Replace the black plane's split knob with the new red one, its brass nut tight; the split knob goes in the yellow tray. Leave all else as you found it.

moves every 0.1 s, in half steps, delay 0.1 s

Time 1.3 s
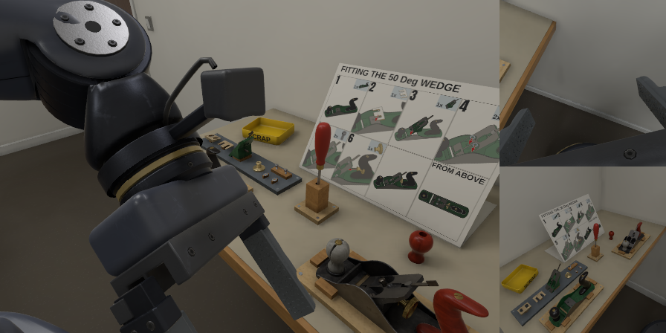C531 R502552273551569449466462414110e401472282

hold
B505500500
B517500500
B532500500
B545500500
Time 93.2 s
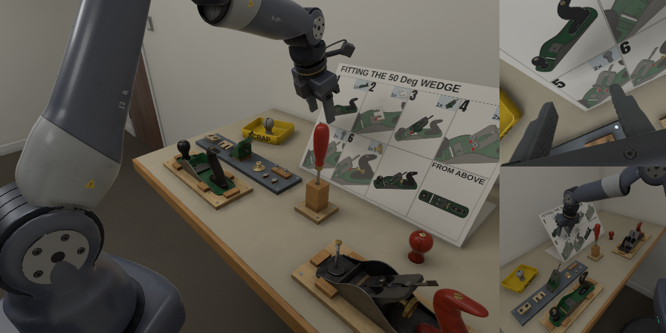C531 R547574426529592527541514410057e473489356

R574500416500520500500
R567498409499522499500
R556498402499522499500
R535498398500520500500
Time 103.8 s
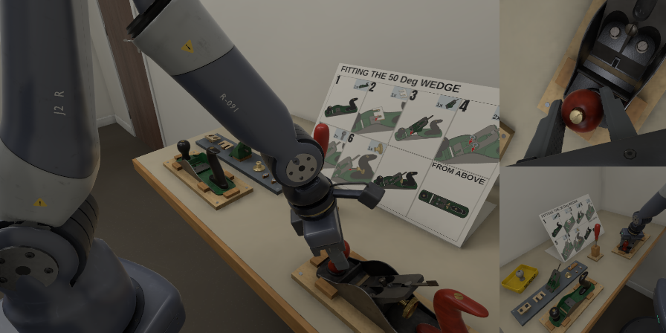C531 R533604343538592509490513401038e468478328

hold
hold
R500496500
R499484499
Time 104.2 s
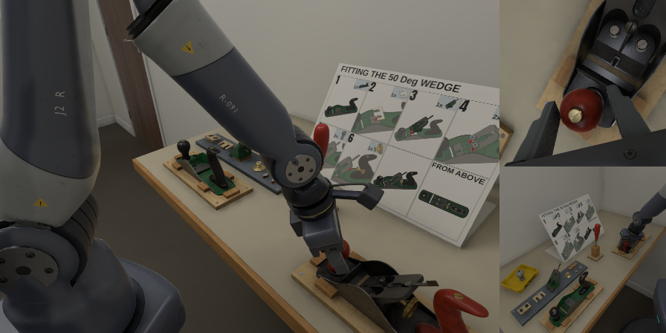C531 R533604343538592509490513401052e468478328

R494470497
R491448497
R490436499500500503491
R493452499496500513500
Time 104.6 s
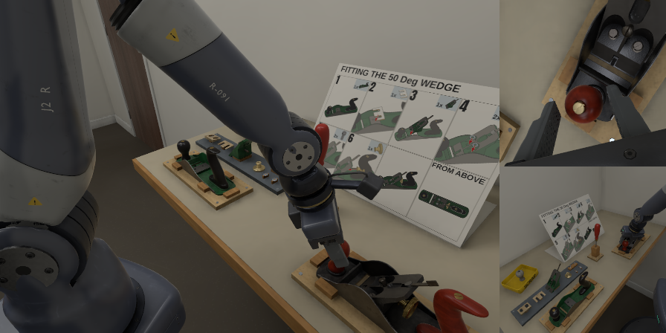C531 R532596343538592509490513401052e458474326

R497476500494500524484
R500492500492500531500
R500496500494498533490
R500496500492498531500
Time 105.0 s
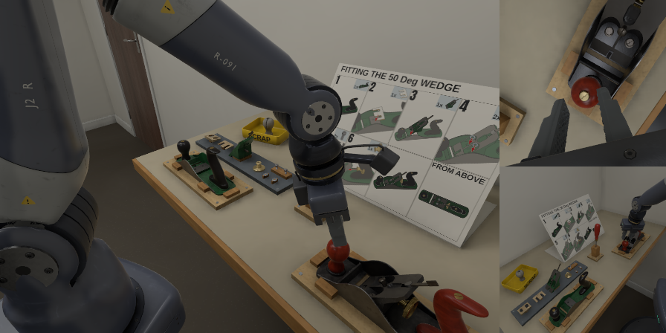C531 R531591343520598504488507401028e461475326

R503496500494500527496
R503496500496500521500
R500498500498500514500
hold
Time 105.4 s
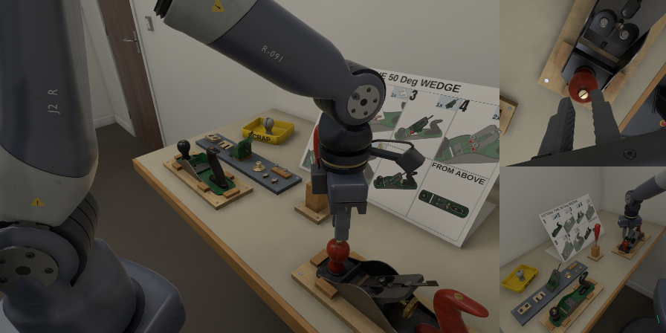C531 R531590343502600501488501401020e467477328

R500500500499500501500
hold
hold
R499500499500506500500
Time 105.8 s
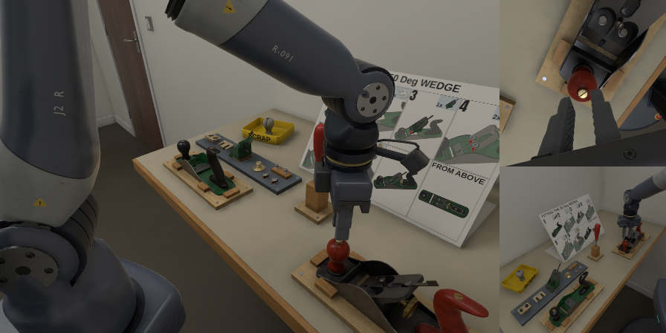C531 R531590343500600500488500401020e468478328

R499502499500512500500
R500506500500520500500
R500508500500526500497
R500508500500532500500
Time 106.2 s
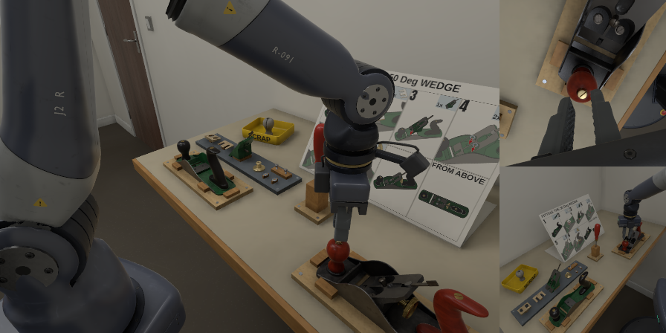C531 R531591343500600500477500403020e469478328

R500508500500534500500
R500508500500530500500
R500508500500524500500
R499512499500516500500
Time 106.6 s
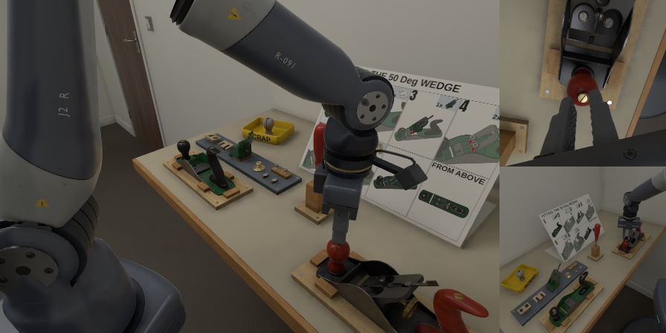C531 R531593343500600500455500411017e470479328

R499516499500506500497
R500510500500502500497
R500502500
hold
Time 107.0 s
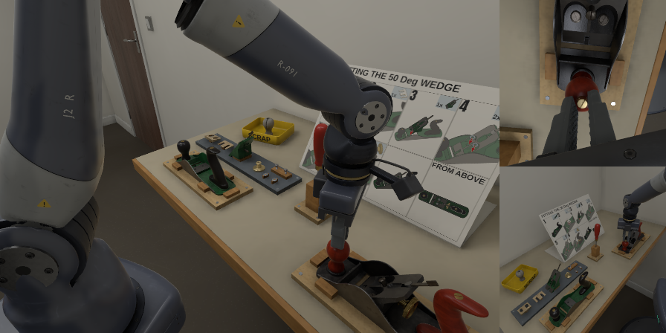C531 R532595342500600500450500413014e471479329

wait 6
R500500500500500500496
hold
hold
R499500499501500499497
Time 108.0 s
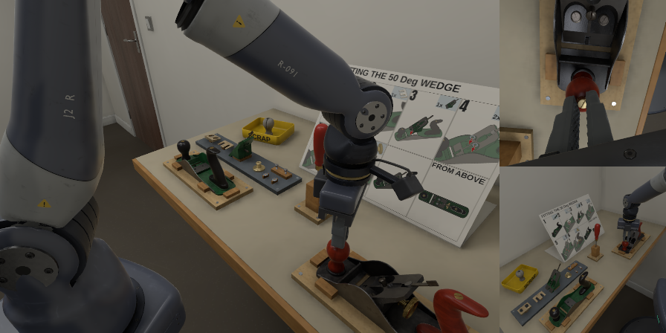C531 R532595342500600500450500413011e471479329

hold
hold
R499500499499506501500
R499500499500544503500
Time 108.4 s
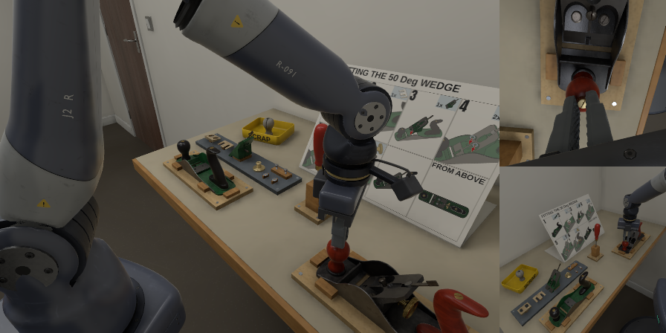C531 R532595342501600500450500413010e471479329

R499500499501586501500
R500500500500606500500
R500500500499608501500
R500500500500610500500
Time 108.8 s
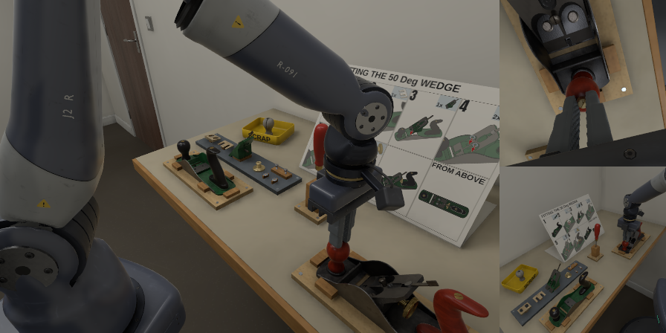C531 R531595342500600500409500459010e471479329

R500500500500612500500
R500500500500610500500
R500500500500610500500
R500500500500608500500
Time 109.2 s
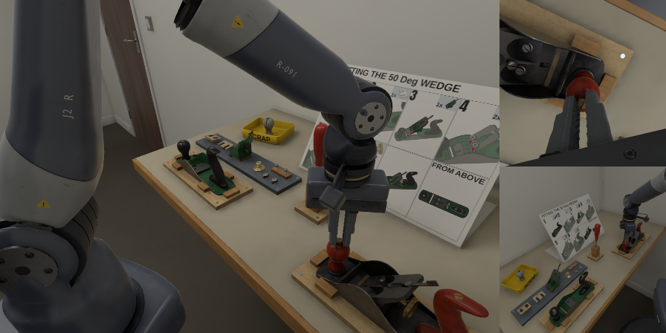C531 R531595342500600500408500538010e471479329

R500500500500610500500
R500500500501610501500
R500500500501608501500
R501500499500608500500
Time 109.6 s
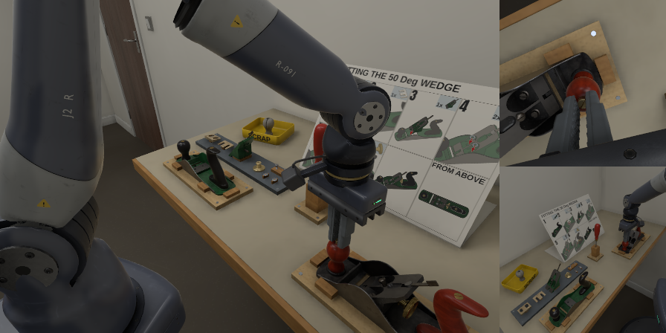C531 R531595342500600500465500594010e471479329

R501500499499610501500
R501500499500608500500
R501500499500608500500
R501500499500610500500
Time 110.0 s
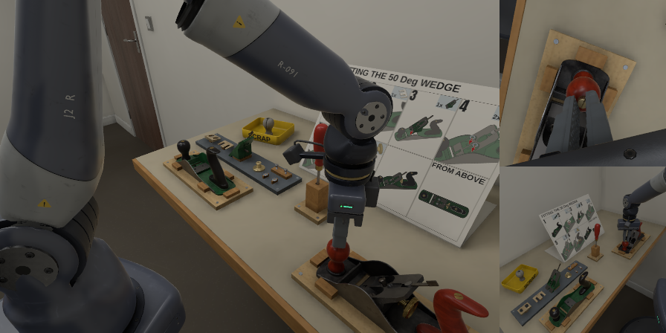C531 R531595343500600500544500590010e471479329

R501500499500610500500
R501500499500608500500
R500500497500608500500
R500500497500608500500
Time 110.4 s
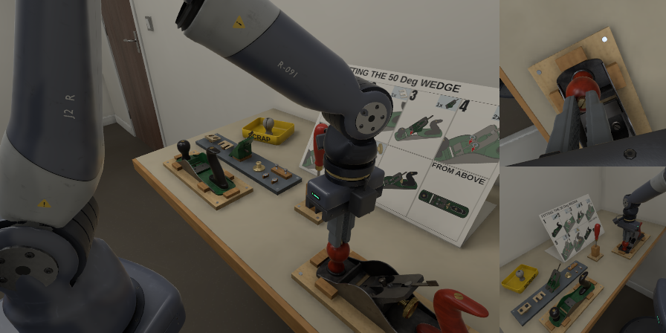C531 R531595343500600500596500529010e471479329

R500500497499610501500
R500500497499612501500
R500500497499610501500
R500500497500610500500
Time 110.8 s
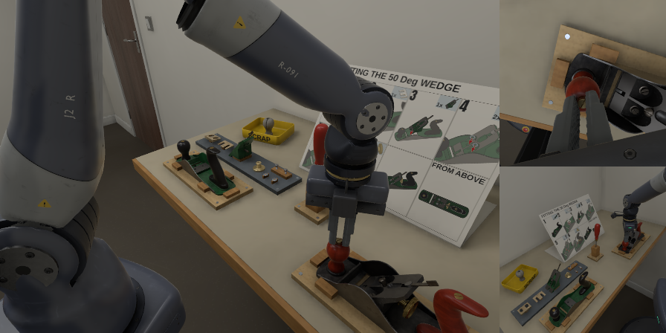C531 R531595343499600500587501450010e472479329

R499500499500602500500
R499500499499564501500
hold
hold
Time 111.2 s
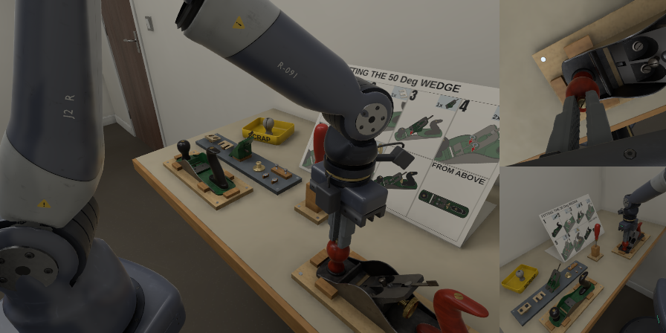C531 R532595343499600500544501410010e472479329

hold
R499500499499500499505
hold
R499500499500500500500
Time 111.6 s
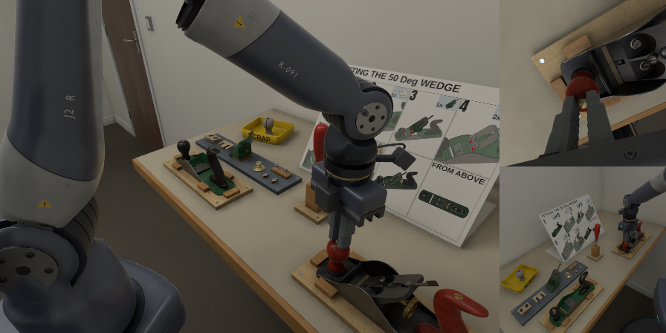C531 R531596342500600500544500410015e471479329

hold
R500500500500476500500
R500500500500432500500
R500498500500400500500
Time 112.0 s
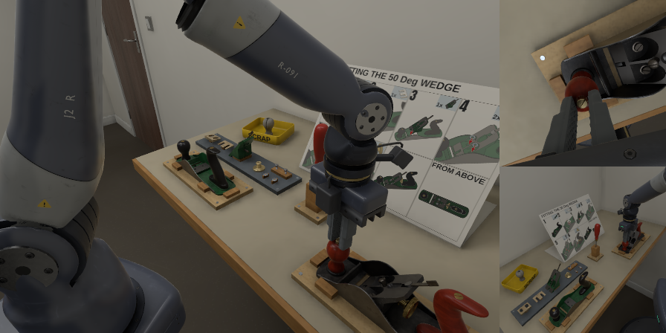C531 R531596342500600500563500423015e472480329

R500498500501390499500
R500498500501392499500
R499500499500390500500
R499500499500388500500
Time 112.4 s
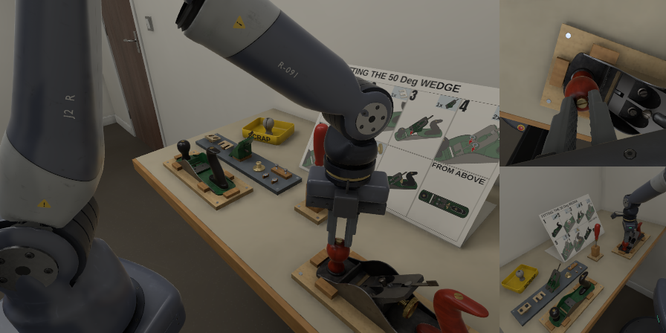C531 R531595342500600500600500493015e471479329

R500500500500388500500
R500498500501392499500
R499498501501390499500
R499500499500390500500
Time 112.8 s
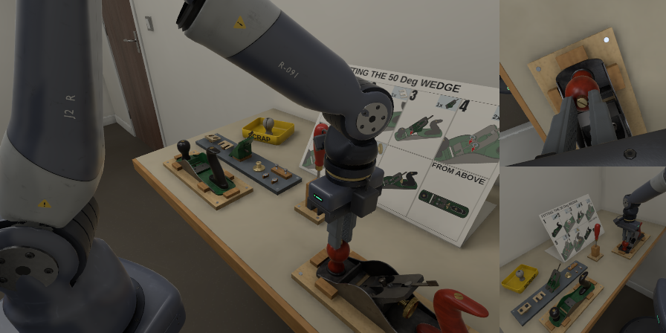C531 R532595342500600500573500569015e471479329

R499500499499390499500
R500500500500392500500
R499498501500388500500
R500500500500388500500
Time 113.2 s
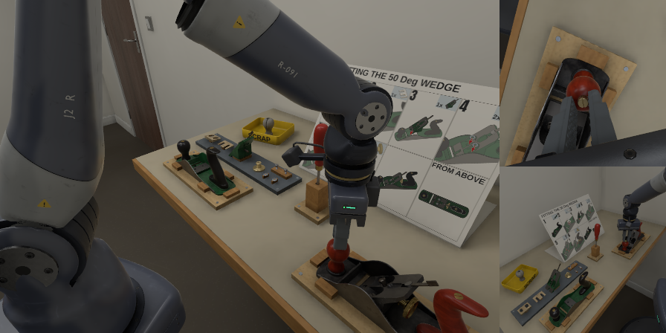C531 R531595342500600500499500600015e471479329

R499500499501388499500
R499500499501390499500
R500498500500390500500
R500498500499392499500
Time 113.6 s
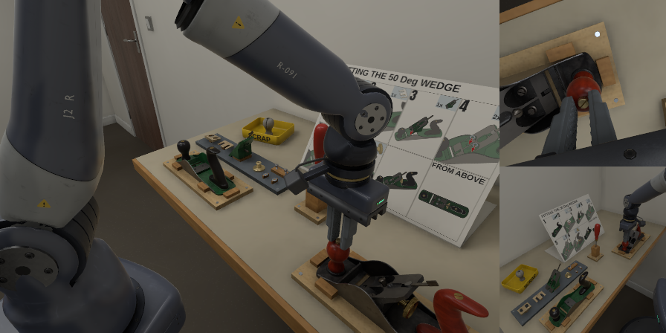C531 R531595342500600500426500567015e471479329

R500500500499390499500
R497500500500392500500
R497500500500390500500
R500498500501390499500
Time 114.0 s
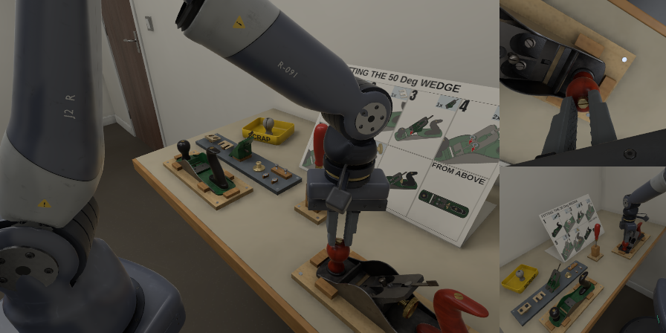C531 R531596342500600500400500491015e471479329

R500498500501390499500
R500500500500390500500
R499500499499392499500
R499498499500390500500
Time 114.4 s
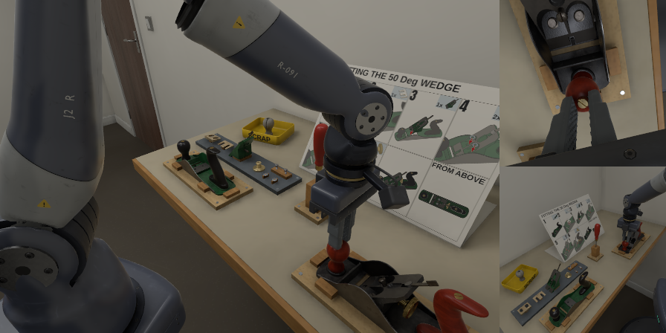C531 R531596342500600500438500421015e471479329

R500498500500388500500
R500500500501414499500
R500500500501458499500
hold
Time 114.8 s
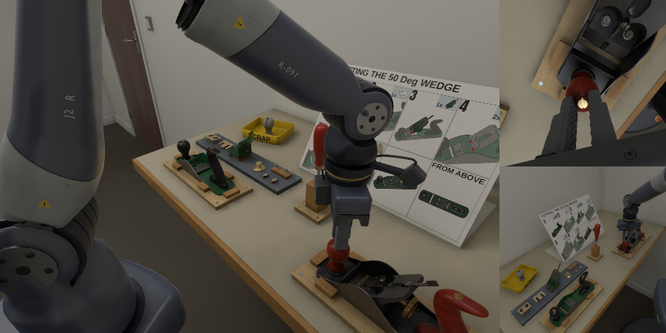C531 R531595342500600501494500400015e471479329

hold
R499500499500502500496
hold
R500498500500500500497
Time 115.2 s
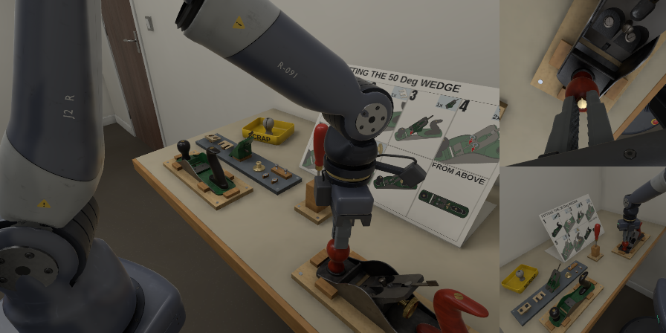C531 R531595342500600501494501400011e471479329

hold
R499498499500508500500
R499500499500546500500
R499500499500586500500
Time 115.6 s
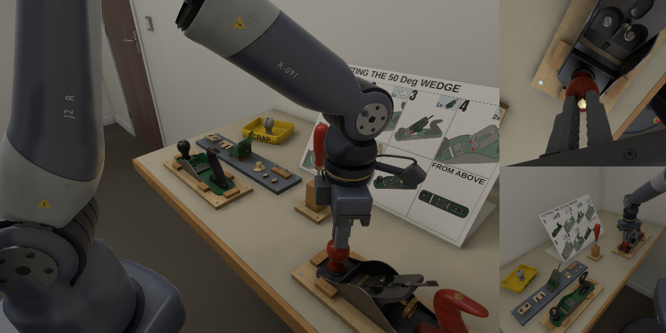C531 R531595342500600501479501402010e471479329

R500500500499604501500
R500500500499610501500
R500500500500610500500
R500500500500610500500
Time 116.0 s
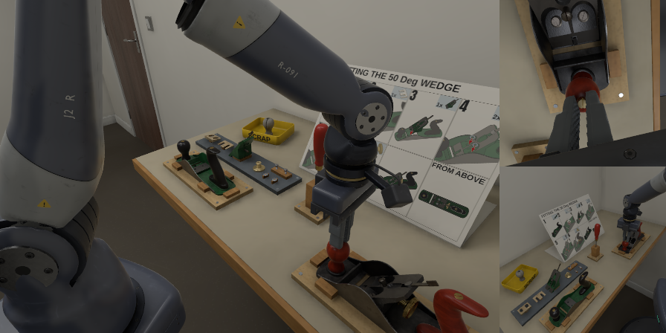C531 R531595342500600500415500447010e471479329

R500500500500608500500
R500500500500608500500
R500500500500612500497
R500500500500610500500
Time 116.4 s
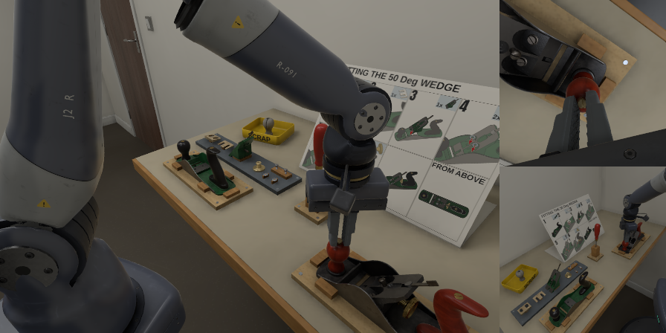C531 R531596342500600500403500525010e471479329

R500500500501612501500
R500500500501610501500
R500500500500610500500
R500500500500608500500
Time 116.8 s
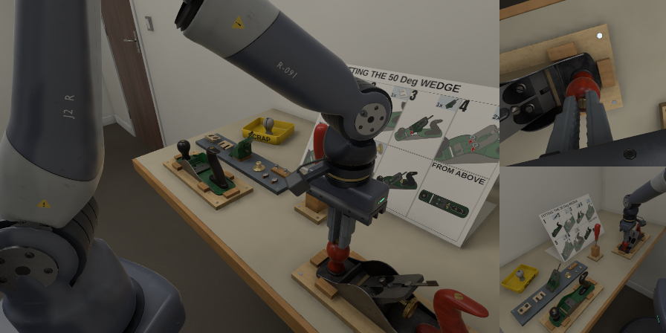C531 R531596342500600500453500588010e471479329

R500500500500608500500
R501500499500612500500
R501500499500610500500
R501500499500610500500
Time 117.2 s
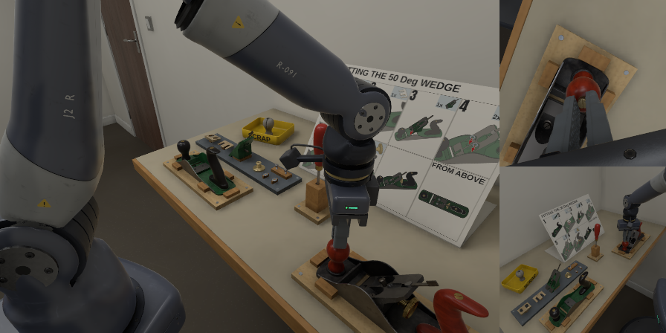C531 R531596343500600500533500595010e471479329

R501500499500608500500
R501500499500610500500
R501500499500612500500
R501500499500610500500
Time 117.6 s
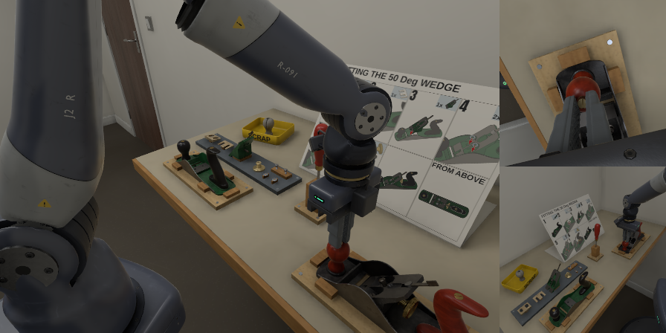C531 R531596343500600500591500541010e472479329

R501500499500610500500
R500500497500610500500
R500500497500610500500
R499500499500610500500
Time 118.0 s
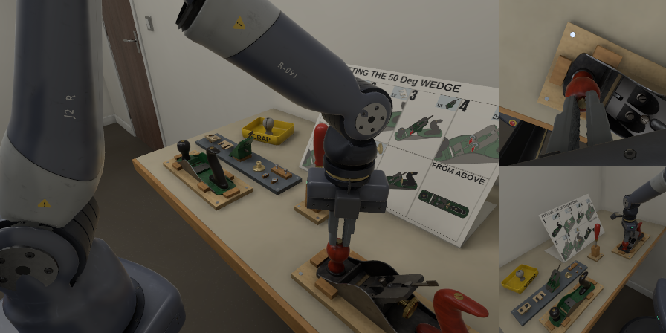C531 R531596343500600500592500461010e472479329

R499500499500608500500
R499500499499602501500
R499500499499564501500
R499500499500522500500
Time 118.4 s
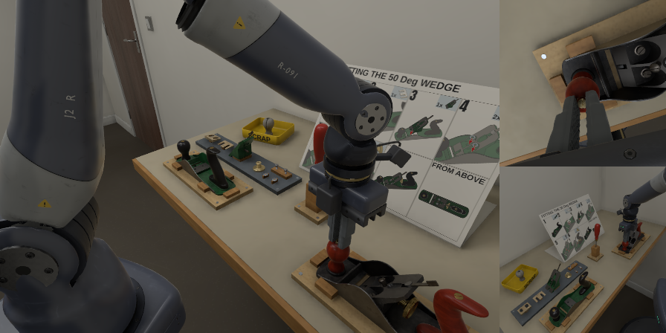C531 R531596343500600500547500412010e472480329

hold
hold
R499500499500500500505
hold
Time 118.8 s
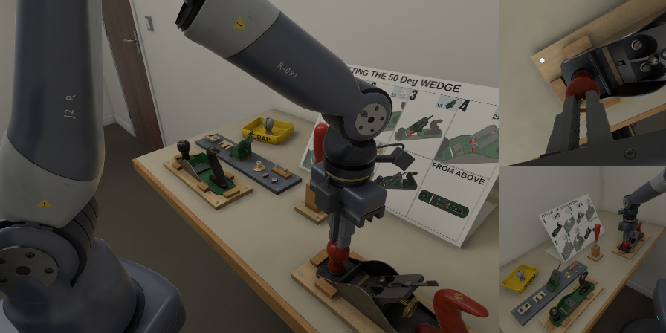C531 R531596343500600500545500411013e471479329

hold
R500498500
R500498500500476500500
R500498500500434500500
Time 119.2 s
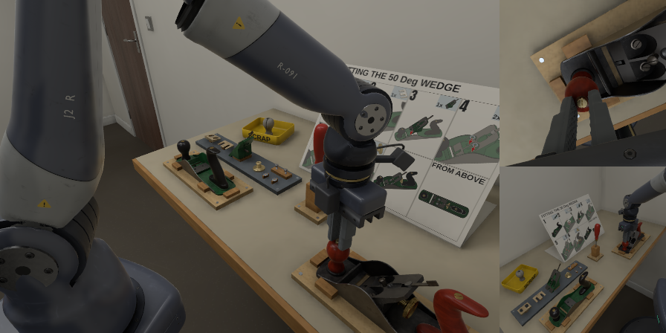C531 R531596342500600500551500414015e471479329

R500500500500406500500
R500500500500398500500
R500500500500398500500
R500498500501398499500
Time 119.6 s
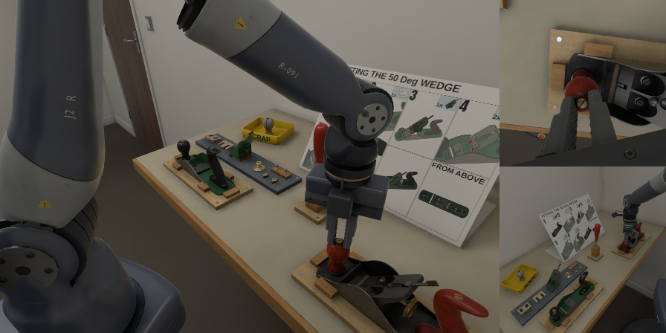C531 R531596342499600500596500471015e472480329

R500498500501398499500
R499500499500396500500
R499500499500396500500
R500500500500396500500
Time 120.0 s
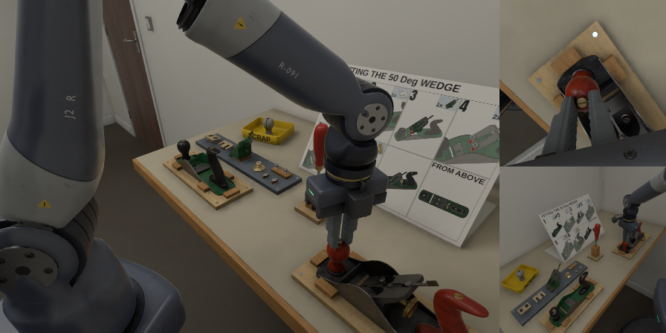C531 R531596342499600500589501546015e472480329

R500498500501396499500
R499498501501396499500
R499498499499398499500
R499500499499396499500
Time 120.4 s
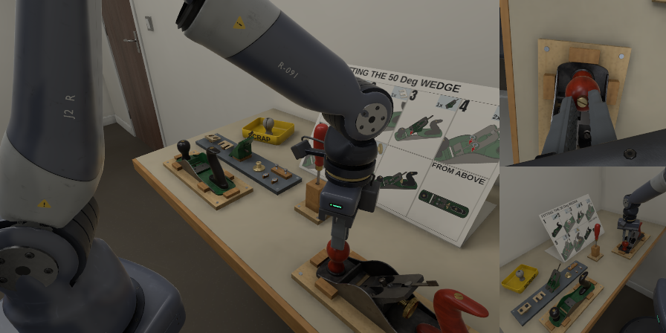C531 R532596342500600500531500595015e471479329

R500500500500398500500
R500500500500396500500
R499500501500396500500
R497500500500394500500
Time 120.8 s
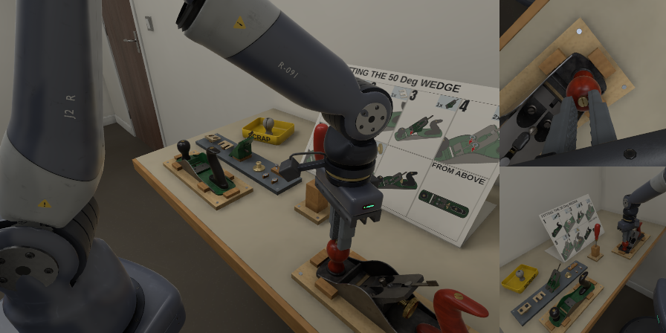C531 R532596342500600500455500589015e471479329

R499498499500398500500
R500498500501398499500
R500498500501396499500
R499500499500396500500
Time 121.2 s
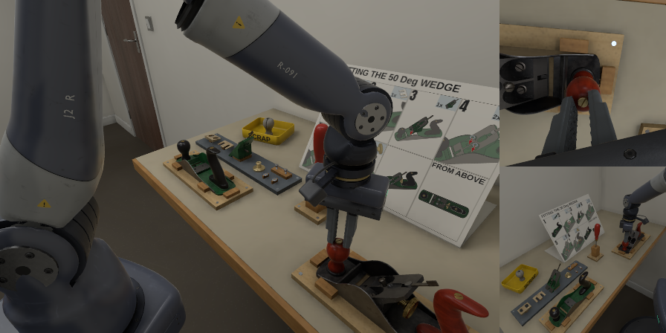C531 R532596343500600500406500533015e471479329

R499500499499396499500
R500500500499398499500
R500498500500396500500
R500500500500396500500
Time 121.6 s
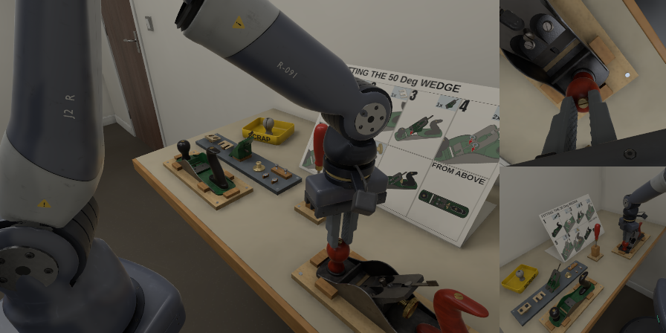C531 R532596342500600500409500458015e471479329

R499500499501394499500
R497498500501398499500
R500498500500422500500
R500500500500460500500
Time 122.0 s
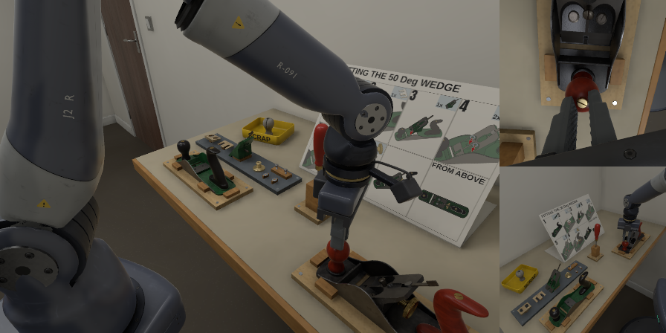C531 R531595342500600500459500409015e471479329

hold
hold
R500498500500500500496
hold
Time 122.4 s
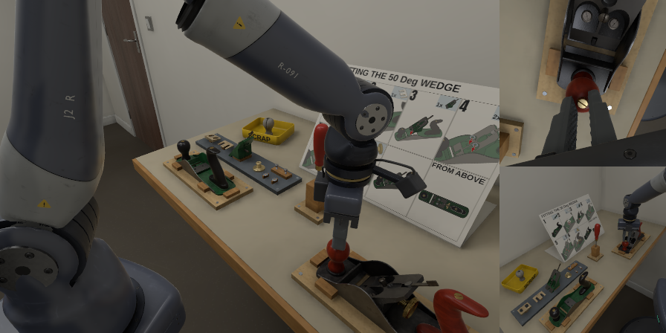C531 R532596342500600501464500407013e472479329

R499500499500500500497
R499500499500500500497
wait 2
R499500499500508500500
R499500499500544500500
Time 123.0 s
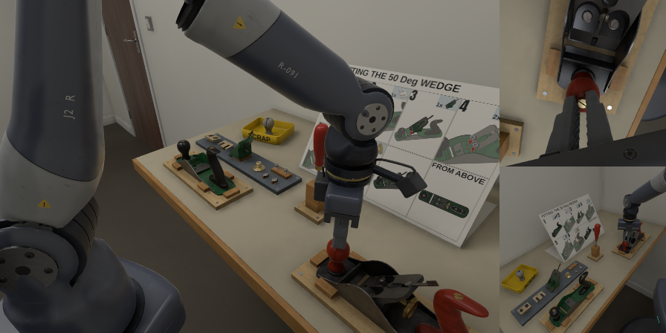C531 R532595342500600501463500407010e471479329

R499500499500582500500
R500500500499600501500
R499500501499604501500
R500500500500602500500
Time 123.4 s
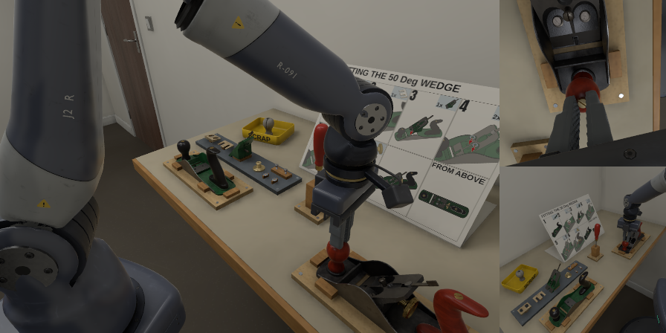C531 R531595342500600500417500444010e471479329

R500500500500604500500
R500500500500604500500
R500500500500606500500
R500500500500606500500
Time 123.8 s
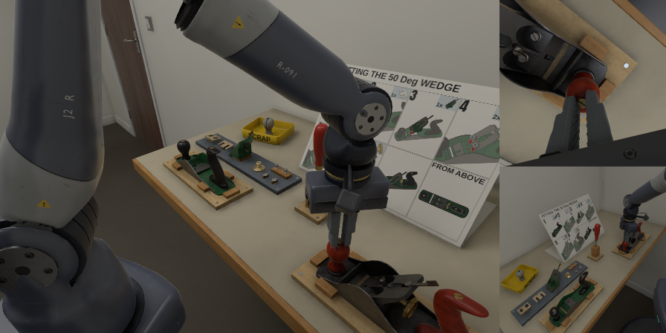C531 R531596342500600500402500517010e471479329

R500500500500604500500
R500500500501606501500
R500500500501604501500
R500500500500602500500
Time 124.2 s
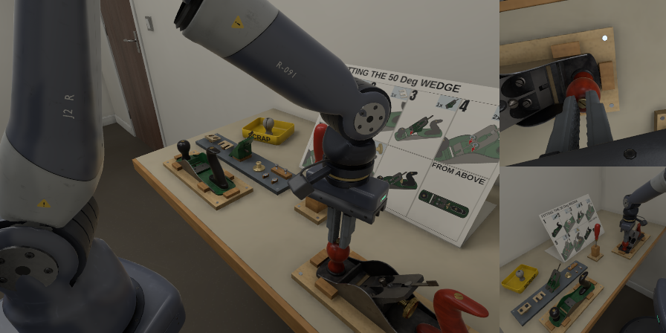C531 R531596342500600500443500582010e471479329

R501500499500604500500
R501500499500604500500
R501500499500604500500
R501500499500604500500
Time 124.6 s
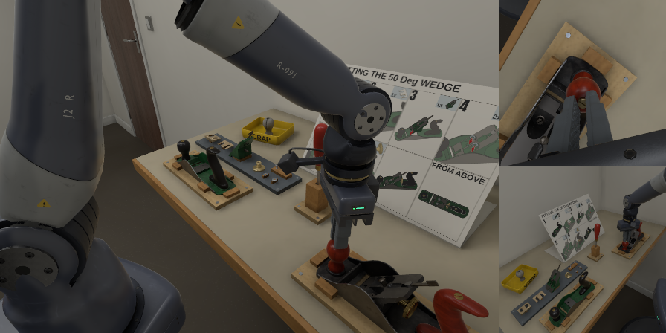C531 R531596343500600500516500599010e471479329

R501500499500606500500
R501500499500604500500
R501500499499602501500
R501500499499604501500
